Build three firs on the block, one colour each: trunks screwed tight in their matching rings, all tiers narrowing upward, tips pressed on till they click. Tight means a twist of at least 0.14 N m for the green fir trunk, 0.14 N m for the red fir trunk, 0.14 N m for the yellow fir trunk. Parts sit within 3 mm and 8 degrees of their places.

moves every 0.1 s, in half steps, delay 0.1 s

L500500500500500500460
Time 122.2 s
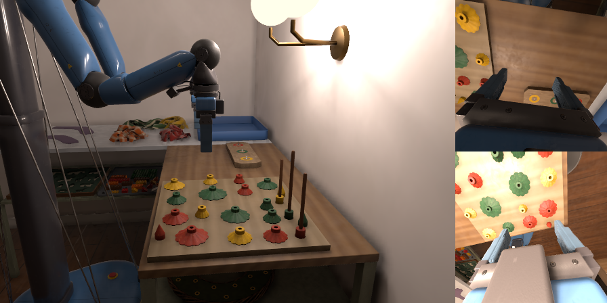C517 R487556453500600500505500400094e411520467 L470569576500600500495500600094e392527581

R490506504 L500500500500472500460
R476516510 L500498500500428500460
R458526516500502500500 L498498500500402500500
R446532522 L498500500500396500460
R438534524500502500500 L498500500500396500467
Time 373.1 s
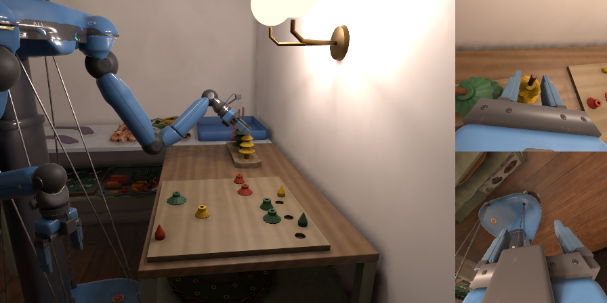C517 R391630432500600500469500405094e316582457 L526580593576564487483500401042e423586568

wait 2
L486494502
L472486504
L458480502500502500500
L448478492500506500500
L444488460500516500500
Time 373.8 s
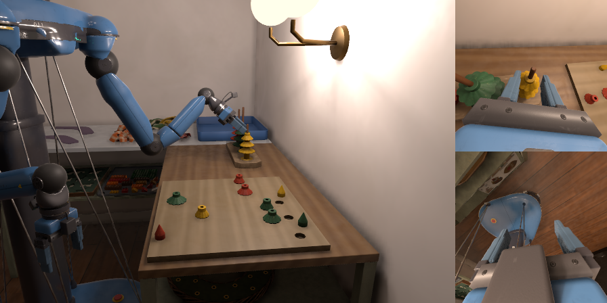C517 R391630432500600500469500405094e316582457 L518576594576564486482500402042e419588568

L446502426500526502500
L448510408500532502500
L450514400500536500500
L448516398500536500500
L448516398500536500500
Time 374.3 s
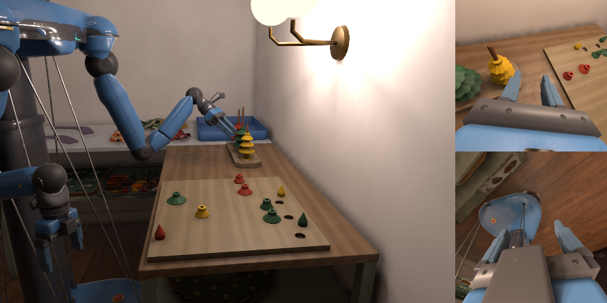C517 R391630432500600500469500405094e316582457 L504578572569564468458500409042e409592560

L448514398500536500500
L448514398498536500500
L448514396498536500500
L448516396500538500500
L448516398500538502500
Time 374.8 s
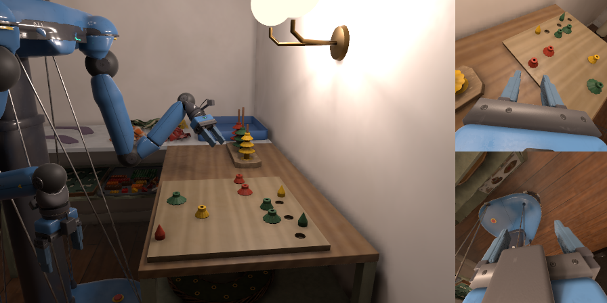C517 R391630432500600500469500405094e316582457 L489582544555564447431501428042e399595552

L450516400498536502500
L448516400498536500500
L448516400500536500500
L448516400500536500500
L448516400498536500500
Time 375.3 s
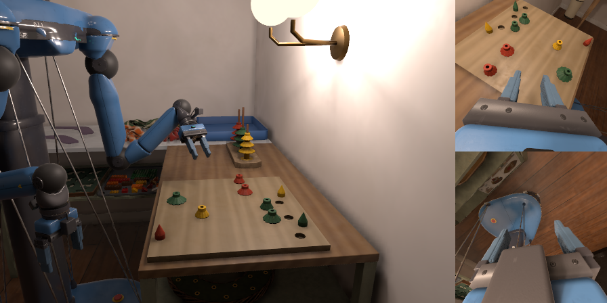C517 R390630432500600500469500405094e316582457 L475586517535565432411501455042e391596547

L448516400498536500500
L448518402500534502500
L452522408500534500500
L458528420498530500500
L472530446498520500500
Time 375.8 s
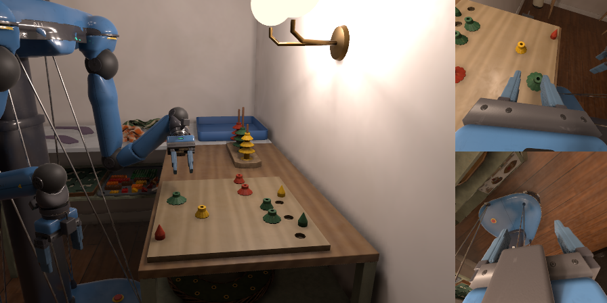C517 R390630432500600500469500405094e316582457 L462592491511565425401500485042e388596546

L486528474
L496518492500504500500
L498506498
hold
hold
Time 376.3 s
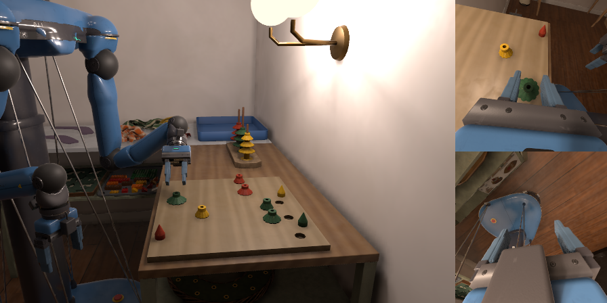C517 R391630432500600500469500405094e316582457 L459597486506565424400500492042e387596547

L500508498
L502518500
L502528500
L500534500
L498530500
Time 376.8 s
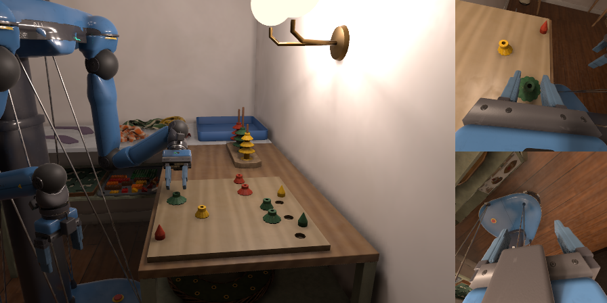C517 R391630432500600500469500405094e316582457 L459602485506565424400500493042e384596547

L500520500500498500460
L500510500500498500460
L500504500500500500460
hold
L500500500500500500472
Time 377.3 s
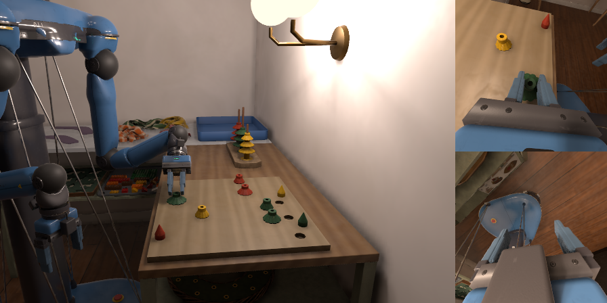C517 R391630432500600500469500405094e316582457 L459605485506564424400500492025e383596548

hold
hold
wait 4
L500488500
L500474500
L502456500
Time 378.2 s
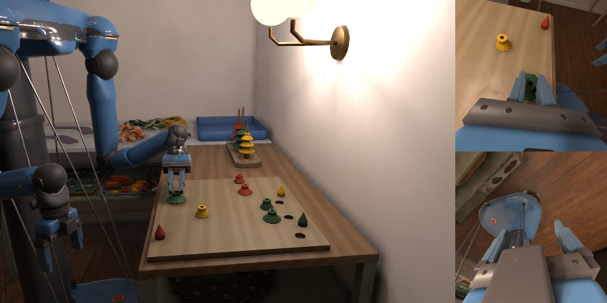C517 R391630432500600500469500405094e316582457 L459603485506565424400500492024e384596547

L500444500
L500452500
L500468500
L500484500
hold
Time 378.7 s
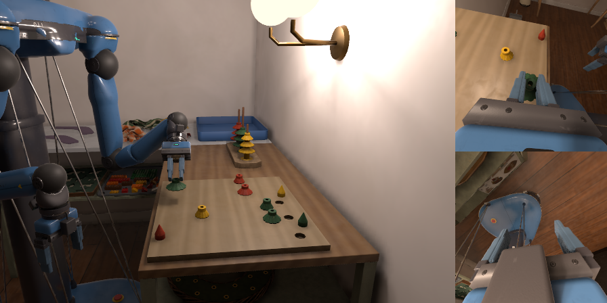C517 R391630432500600500469500405094e316582457 L459593486506565424400500492024e389596546

hold
hold
L506494514500496500500
L516488530500490500500
L530478556498482500500
L542470578500474500500
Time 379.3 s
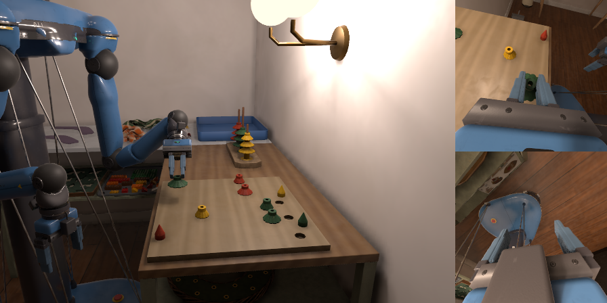C517 R390630432500600500469500405094e316582457 L462591490510564424401500487024e390596546

L548466590500470500500
L552466594500468500500
L554466596500466500500
L554468598502464500500
L554466598502464500500
